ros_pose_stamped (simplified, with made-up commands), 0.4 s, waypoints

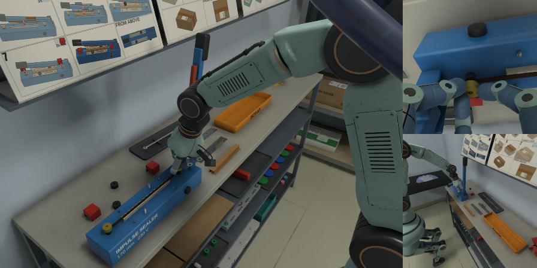R 471 -5 932, 29 -6 -95, 63 76 15, 13, tips 0 -13 144, 7 14 145, -14 -2 143. Base. Camera 51 494 1489, 47 -68 -57, -82 -58 1
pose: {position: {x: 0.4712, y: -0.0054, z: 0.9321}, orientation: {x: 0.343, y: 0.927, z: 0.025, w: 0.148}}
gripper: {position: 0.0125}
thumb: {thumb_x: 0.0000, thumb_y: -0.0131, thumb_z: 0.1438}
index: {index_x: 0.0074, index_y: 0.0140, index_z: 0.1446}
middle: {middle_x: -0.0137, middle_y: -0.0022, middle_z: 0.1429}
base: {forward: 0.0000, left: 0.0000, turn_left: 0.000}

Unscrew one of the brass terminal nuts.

pose: {position: {x: 0.4724, y: -0.0052, z: 0.9291}, orientation: {x: 0.336, y: 0.930, z: 0.027, w: 0.145}}
gripper: {position: 0.0157}
thumb: {thumb_x: 0.0000, thumb_y: -0.0164, thumb_z: 0.1440}
index: {index_x: 0.0097, index_y: 0.0149, index_z: 0.1447}
middle: {middle_x: -0.0160, middle_y: -0.0006, middle_z: 0.1429}
base: {forward: -0.0001, left: 0.0000, turn_left: 0.000}
